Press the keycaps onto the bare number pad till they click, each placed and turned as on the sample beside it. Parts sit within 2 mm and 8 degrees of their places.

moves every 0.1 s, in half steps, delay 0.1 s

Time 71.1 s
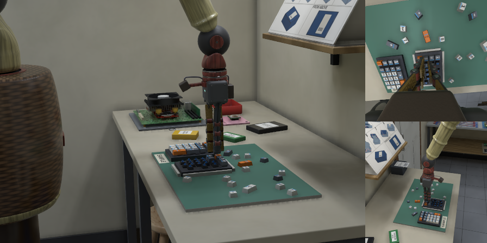C513 R519602626500600500507500400018e464446617

R615502529501588498500
R605510527503590499500
R581514521503578497500
R558518516501560496500
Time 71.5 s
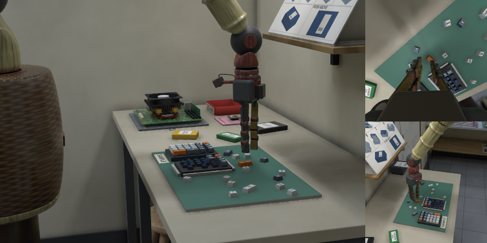C513 R539603631500600500455500411024e470455620

R532522507501536496500
R514524503501516498500
R503520499
R502512501
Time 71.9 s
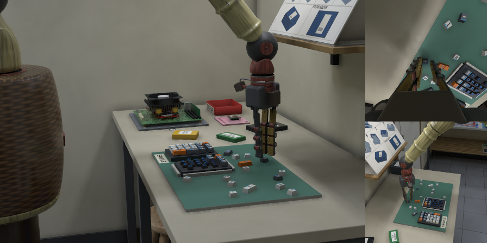C513 R548609634501600500430501428024e475464621

R498504499
hold
hold
hold
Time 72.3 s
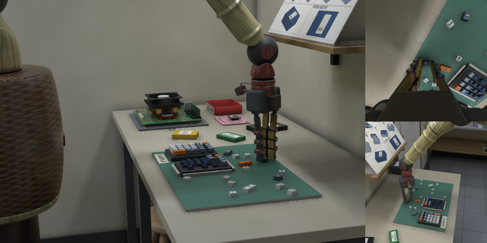C513 R549610634501600500431501428024e475465621

hold
R498498499500500500489
hold
hold
hold
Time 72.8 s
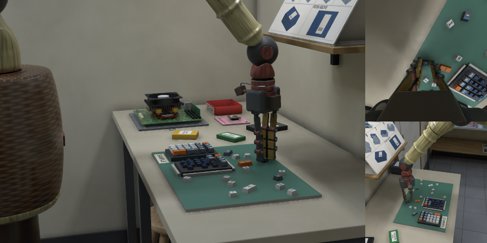C513 R548611634501600500431501428018e475465621

hold
hold
R495490496501498498500
R487480494501494498500
R463466485500478500500
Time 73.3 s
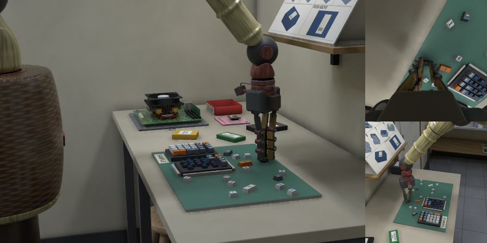C513 R548610634502600500431501428015e475465621

R429456472499454502500
R402456460499432502500
R387466453497416501500
R389482454497412503500
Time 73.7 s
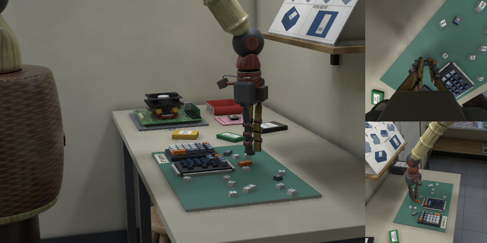C513 R536603629502600501455502411015e468452618

R405492461499414504500
R429500472499430504500
R452506479499454504500
R472506488499476502500
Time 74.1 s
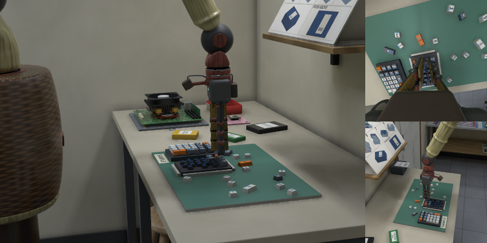C513 R517601621501600500511500401015e461442614

R489504496
R494500498499498502500
hold
hold
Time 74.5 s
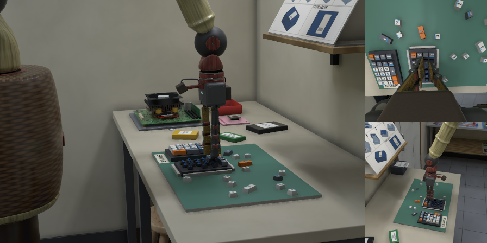C513 R513602619500600500522500402015e461442613

hold
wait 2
R498500499
R498504499501500498500
R498508499
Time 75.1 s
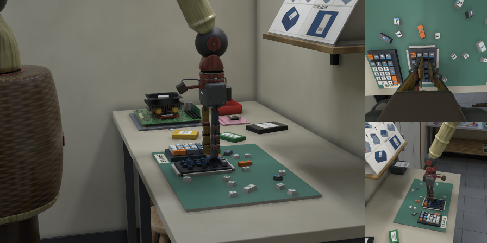C513 R513603619500600500522500402015e461443613

R498508499
R498506499
R498504499
R498502499
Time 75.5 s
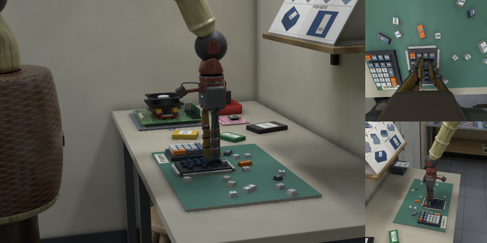C513 R513605619500600500522500402015e462444613

hold
hold
R498498499500500500505
hold
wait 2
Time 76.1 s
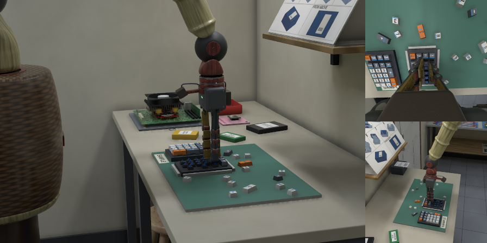C513 R513605619500600500522500402015e462445613

hold
R497498501
hold
R497494501
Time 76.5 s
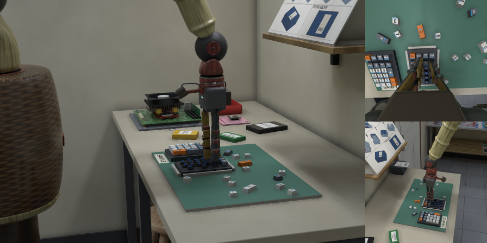C513 R513605619500600500522500402020e462444613

R498490499
R498490499
hold
hold
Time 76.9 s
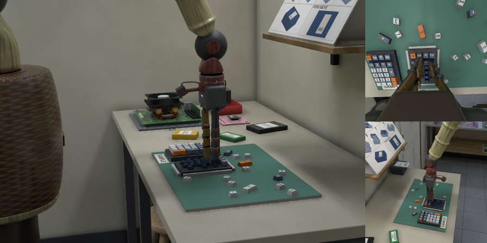C513 R513604619500600500522500402020e462444613

hold
R498496499500500500480
hold
hold
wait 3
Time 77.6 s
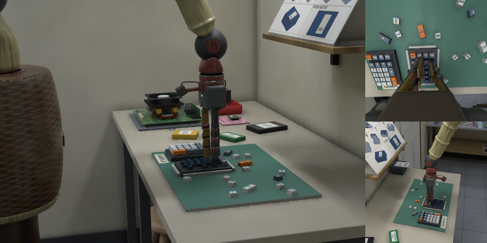C513 R513604619500600500522500402016e462444613

hold
hold
R498500499
R498506499
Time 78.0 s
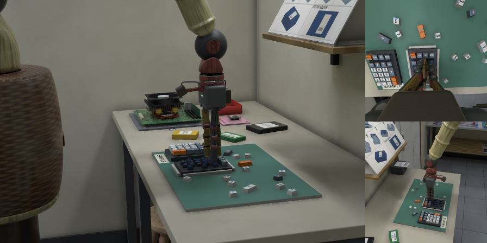C513 R513604619500600500522500402000e462444613

R498512499
R498518499
R498518499
R498522499
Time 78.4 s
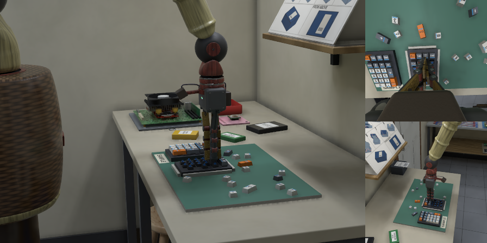C513 R513606619500600500522500402000e463445613

R498524499
hold
hold
hold
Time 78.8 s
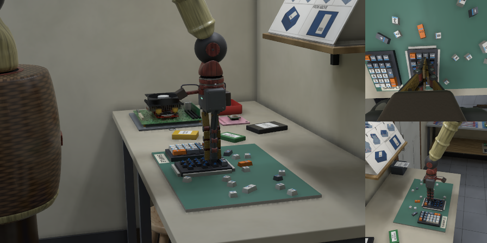C513 R513606619500600500522500402000e463446613

R498512499500500500518
R498500499
R498484499
R503472497
R518470483501496498500
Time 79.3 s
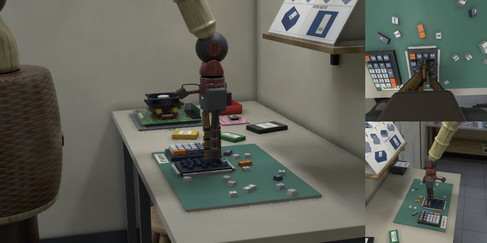C513 R514605619500600500522500402000e463445613

R541482467501490498500
R575492447500482500500
R598498434499476502500
R612502426498472499500
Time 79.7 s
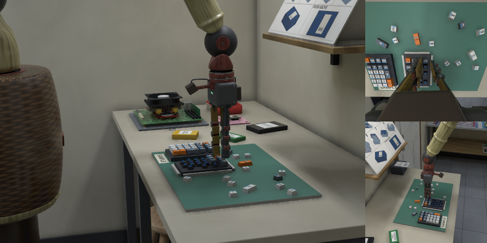C513 R522602614500600500529500404024e464445609

R606508430499470497500
R588516441499472497500
R569520452501476498500
R546524469499484497500
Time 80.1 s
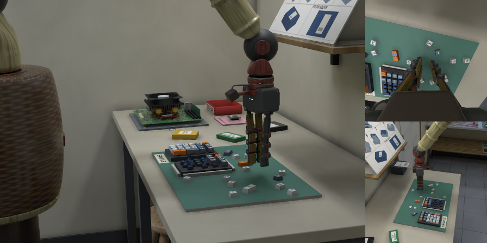C513 R544604600499600500547500412024e473457601

R529522482499492497500
R511518493
R503510499
R497504501
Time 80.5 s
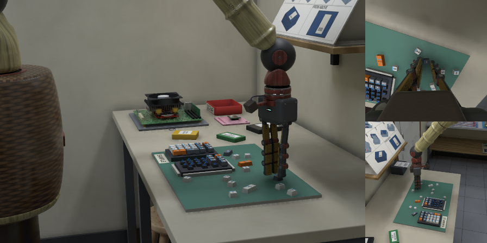C513 R552609595500600500554500416024e477466598

hold
hold
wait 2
R497496501500498500500
R497496501500498500489
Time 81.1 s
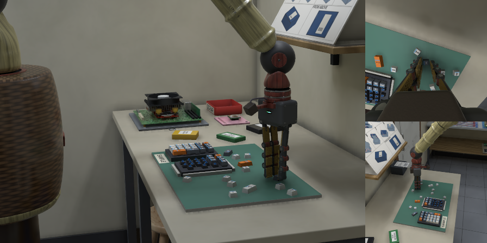C513 R552610595500600500554500416024e477467598

hold
R499496502
hold
hold
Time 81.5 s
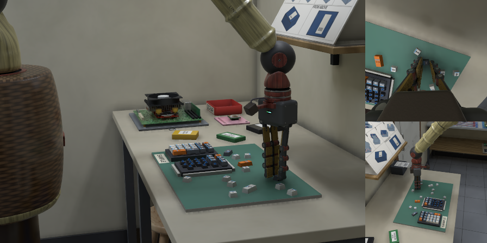C513 R552610595500600500554500416016e477467598

hold
R496494501
R490486505500496500500
R477474511500486500500
R444460529500460500500
